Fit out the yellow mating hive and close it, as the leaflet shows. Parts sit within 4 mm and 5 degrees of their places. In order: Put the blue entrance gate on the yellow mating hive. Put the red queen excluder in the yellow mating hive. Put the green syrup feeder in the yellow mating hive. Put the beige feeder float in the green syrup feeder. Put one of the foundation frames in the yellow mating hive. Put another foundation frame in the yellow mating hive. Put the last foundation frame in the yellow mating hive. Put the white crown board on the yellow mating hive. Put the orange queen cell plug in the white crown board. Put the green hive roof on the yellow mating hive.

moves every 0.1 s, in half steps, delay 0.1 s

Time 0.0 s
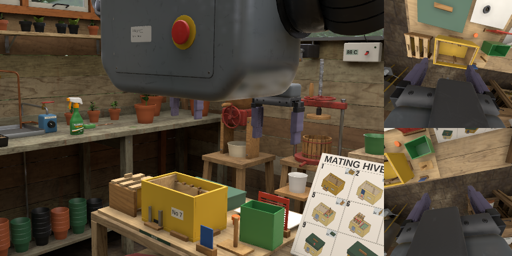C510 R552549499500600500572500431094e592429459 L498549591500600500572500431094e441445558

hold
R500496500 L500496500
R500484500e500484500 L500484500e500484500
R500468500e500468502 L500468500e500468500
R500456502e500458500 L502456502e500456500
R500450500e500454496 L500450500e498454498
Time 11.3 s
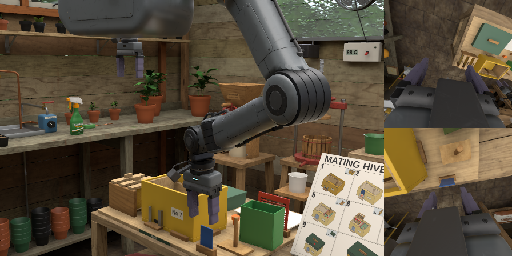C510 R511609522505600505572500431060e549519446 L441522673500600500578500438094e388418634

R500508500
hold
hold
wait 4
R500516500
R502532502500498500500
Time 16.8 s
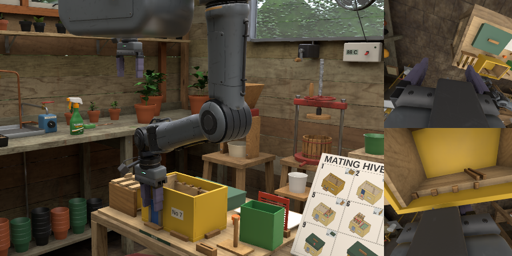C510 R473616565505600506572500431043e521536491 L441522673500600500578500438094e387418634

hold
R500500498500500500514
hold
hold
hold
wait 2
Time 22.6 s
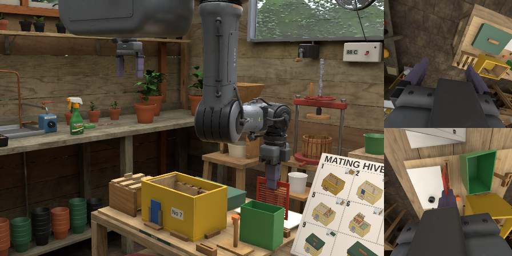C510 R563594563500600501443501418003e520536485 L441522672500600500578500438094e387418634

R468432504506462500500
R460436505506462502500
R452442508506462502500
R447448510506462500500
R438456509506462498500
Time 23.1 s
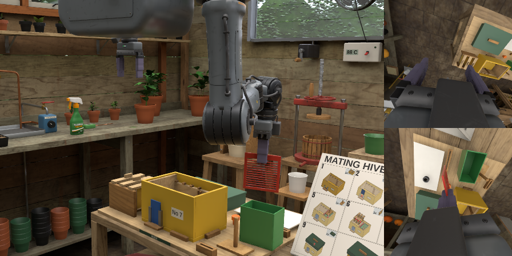C510 R552576565499600507476506403003e522535479 L441522673500600500578500438094e387418634

R434462509504464498500
R430468509502464498500
R428474509500462498500
R426484507498462498500
R424490508496462500500
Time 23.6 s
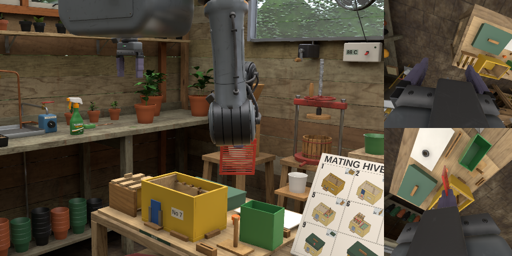C510 R533566567499600508513508401003e525535477 L441522673500600500578500438094e388418634

R423496510496462500500
R424504510494462498500
R426514507492464499500
R428520507494464500500
R432532505494462500500
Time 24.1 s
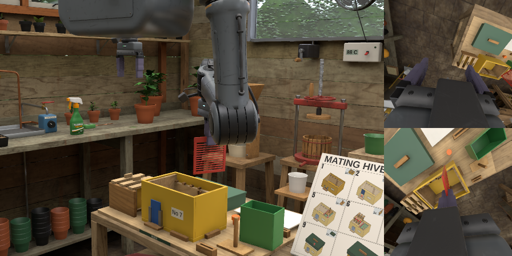C510 R512568569498600502547502412003e523536482 L441522673500600500578500438094e388418634

R440544504494462500500
R460548503496468502500
R478548502498474502500
R492538499500484500500
R498524500502494500500
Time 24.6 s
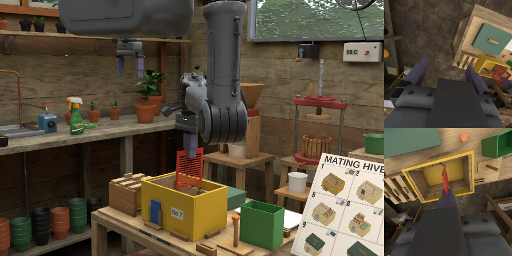C510 R501580570498600497571500430003e519536484 L441522673500600500578500438094e388418634

R500512500
hold
hold
hold
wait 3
R500502502498500502500
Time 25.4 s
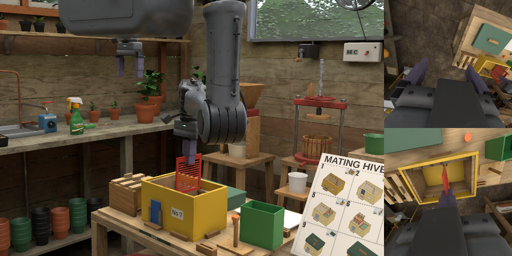C510 R501582570498600498572500431003e519536483 L441522673500600500578500438094e387418634

R500506502
R500510502
R502516502
R500526498504498498500
R496538494506498496500
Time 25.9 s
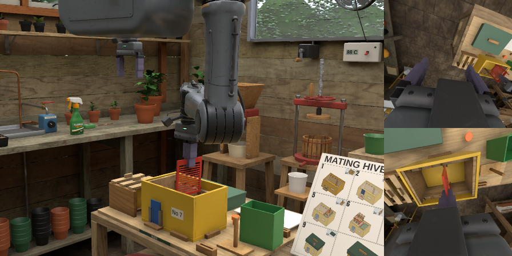C510 R501586571498600498573500431003e518536483 L441522673500600500578500438094e387418634

R498552496504500496500
R498562500
R500566500
R500564498
R500550500
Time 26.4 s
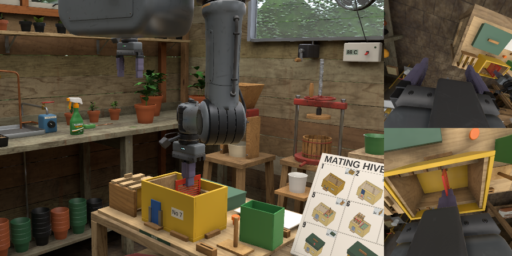C510 R500603570500600500573500431003e517536482 L441522673500600500578500438094e387418634

R500530500
R500512500
R500504500
hold
hold
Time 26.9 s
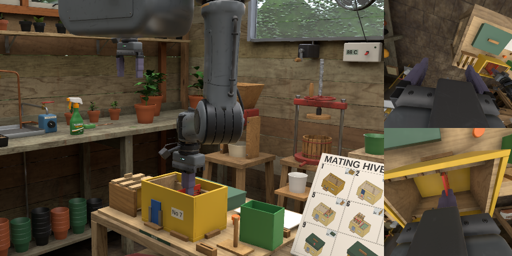C510 R500607570500600500573500431003e517536483 L441522673500600500578500438094e387418634

hold
R500500500500500500517
hold
hold
hold
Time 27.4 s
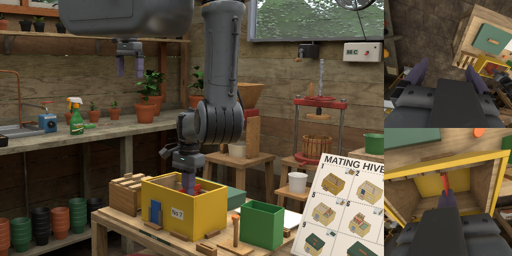C510 R500607570500600500573500431003e517536483 L441522673500600500578500438094e387418634

hold
hold
R500498500
R500478500
R500452500
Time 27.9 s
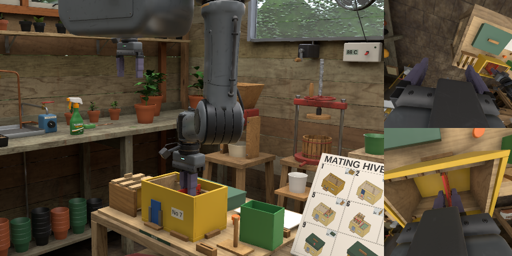C510 R500605570500600500573500431020e517536482 L441522673500600500578500438094e387418634

R508430495500498500500
R519416491500498500540
R543422479500496500540
R566438467498496500540
R583462456498496498540
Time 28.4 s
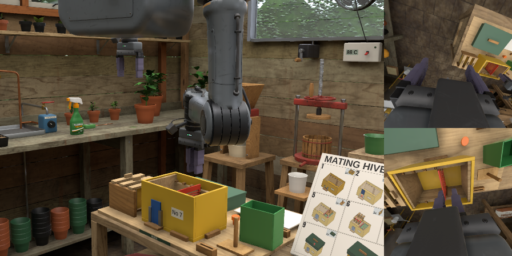C510 R509585566499600500574501433020e520535476 L441522673500600500578500438094e387418634

R593484453500496498540
R597504451500496500536
R595516451500496500500
R591528453500496498500
R591538455500496498500
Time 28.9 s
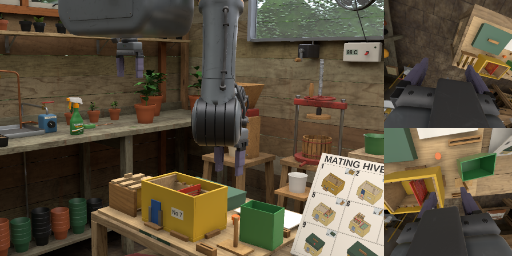C510 R535586552500600500577500436064e513533464 L441522673500600500578500438094e387418634

R587548455500496498500
R577558458500496498500
R558558470500496498500
R535552483
R516534493500498500500
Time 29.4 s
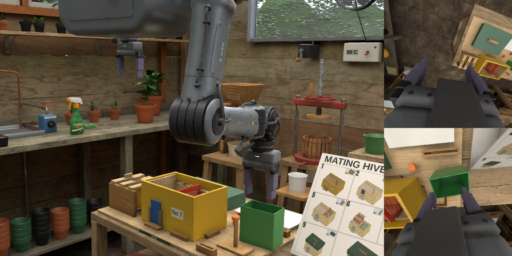C510 R553600543500600500579500439064e505532466 L441522673500600500578500438094e387418634

hold
hold
hold
hold
R500518502
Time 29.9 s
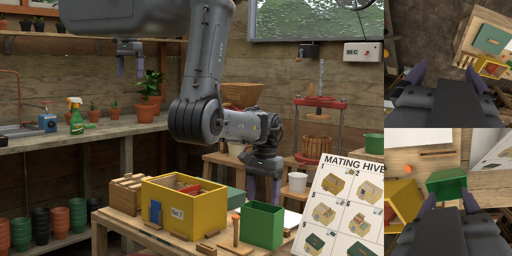C510 R553602542500600500579500439064e505533467 L441522673500600500578500438094e387418634

R500534504
R500538504
R500534502500500500522
R500522500
R500510500
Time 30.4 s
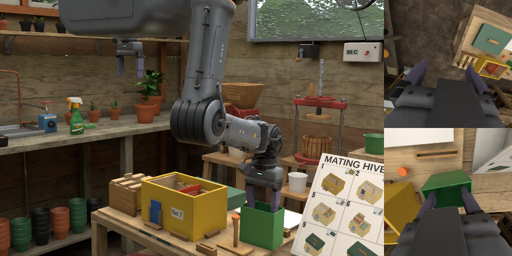C510 R553611543500600500579500439065e506533469 L441522673500600500578500438094e387418634

hold
R500502500
hold
hold
hold
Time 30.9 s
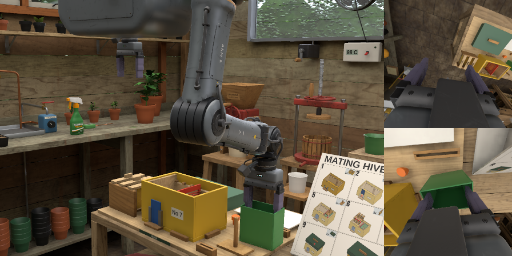C510 R553611543500600500579500439081e506533469 L441522673500600500578500438094e387418634

hold
R498484500500510498500
R496464500500520498500
R496450502500528500500
R494442504502532500500
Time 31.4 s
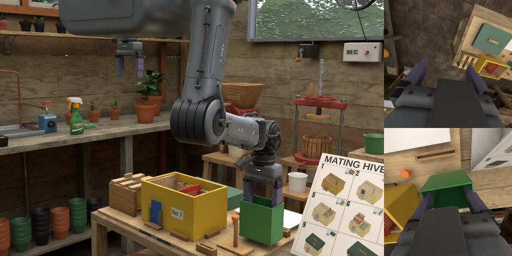C510 R553604543501600500570500429081e506533467 L441522672500600500578500438094e387418634

R490440505502534498500
R488440505502536498500
R485442509504536498500
R479444510504536498500
R477448510504534498500
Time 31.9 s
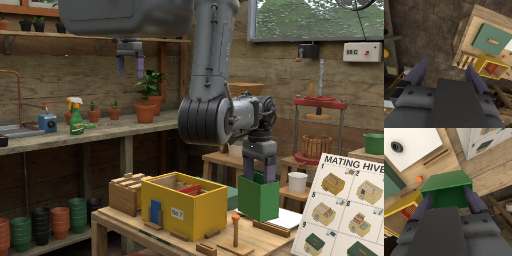C510 R549588545503600503542501409081e512532461 L441522673500600500578500438094e387418634

R475448514504534498500
R469450516504536500500e545496491
R465452517504536500500e544498497
R459456517502534502500e546498505
R459460517502534502500e547500515
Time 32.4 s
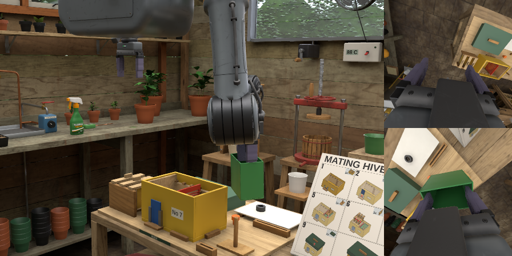C510 R539574549505600504510504401081e526531459 L441522672500600500578500438094e388418634

R457464519502536502500e542502521
R453468519500536504500e536504529
R449472522500536504500e527504536
R448478524500536504500e517506541
R445484522498536504500
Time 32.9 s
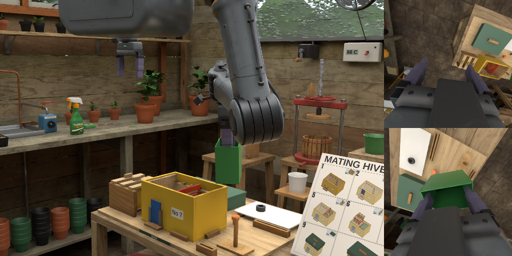C510 R526566555504600503476504403081e535532467 L441522673500600500578500438094e388418634

R443490522498536506500
R443500522498534506500
R445512522496534504500
R453526521498536502500
R463538517498534502500
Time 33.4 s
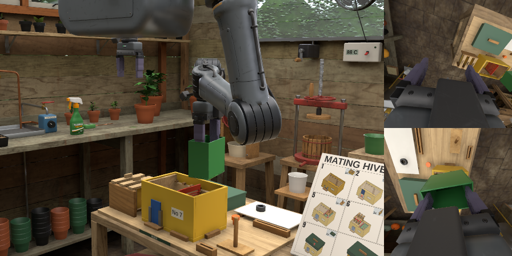C510 R511568561501600500444501417081e535534478 L441522673500600500578500438094e388418634

R477540508500528502500
R488536503500522500500
R496528500500514500500
R500520502
R500510500
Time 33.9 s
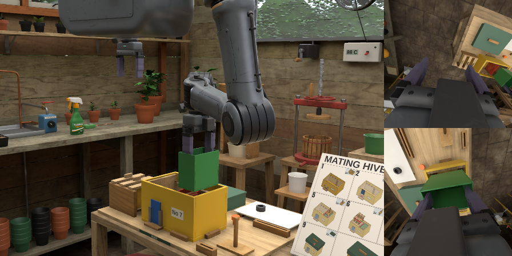C510 R508577562501600499431500428081e532534478 L441522673500600500578500438094e387418634

hold
hold
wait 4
R502510500
R502522500
R500536500502500502500
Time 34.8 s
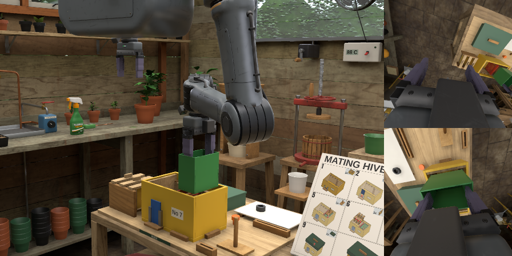C510 R508579562501600499431500428081e531534477 L441522673500600500578500438094e387418634

R500548500
R500556500
R500560502
R500560500
R500560500
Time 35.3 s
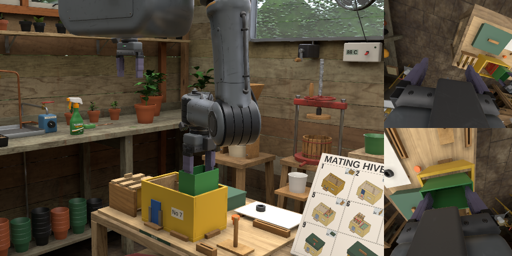C510 R508594562500600500431500428081e522535475 L441522673500600500578500438094e387418634

R500558500
R500552500
R500538500
R500524500
R500512500
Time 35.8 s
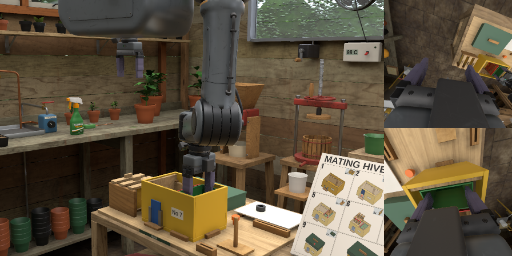C510 R508607562500600500431500428081e514535475 L441522673500600500578500438094e387418634

hold
hold
hold
hold
hold
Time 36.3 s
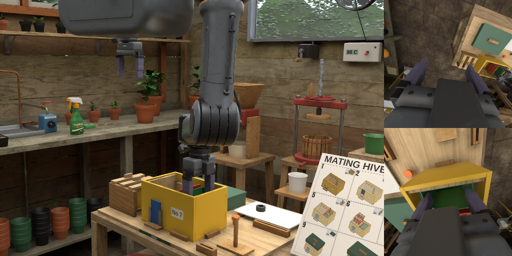C510 R508608562500600500431500428081e514535475 L441522673500600500578500438094e387418634

R500502498500500500490
R500502498500500500490
R500502498500500500490
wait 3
R500488502
R500464502
